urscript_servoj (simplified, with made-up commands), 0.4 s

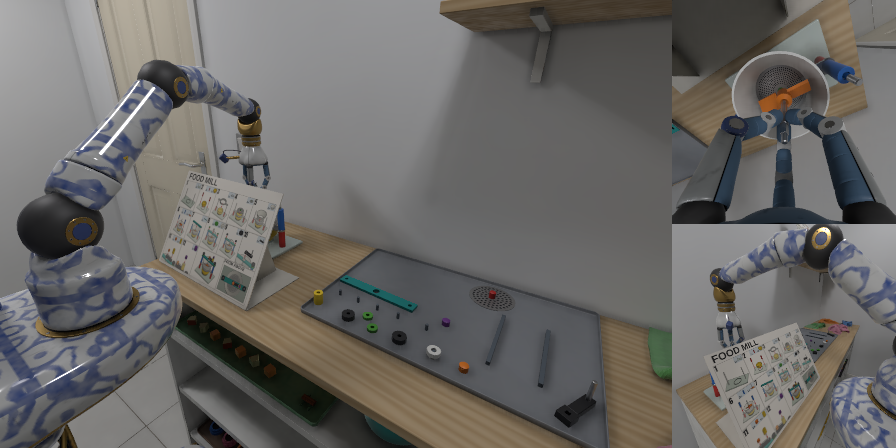R joints -11 43 8 66 -6 71 -12, 615 148 193, 1 0 -100, 86 51 0, 5, tips 0 -10 146, 9 5 146, -9 5 146. Torso joints 579. Base. Camera -93 -669 504, 76 53 -38, 57 -82 0
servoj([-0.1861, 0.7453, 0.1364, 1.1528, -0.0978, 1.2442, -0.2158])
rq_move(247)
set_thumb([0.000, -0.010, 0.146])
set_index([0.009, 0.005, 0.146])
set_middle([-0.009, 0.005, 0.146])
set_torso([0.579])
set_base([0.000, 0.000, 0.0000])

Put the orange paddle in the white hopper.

servoj([-0.1742, 0.7499, 0.1402, 1.1698, -0.1018, 1.2235, -0.2457])
rq_move(255)
set_thumb([0.000, -0.001, 0.141])
set_index([-0.004, -0.002, 0.138])
set_middle([0.005, -0.002, 0.138])
set_base([0.000, 0.000, -0.0002])
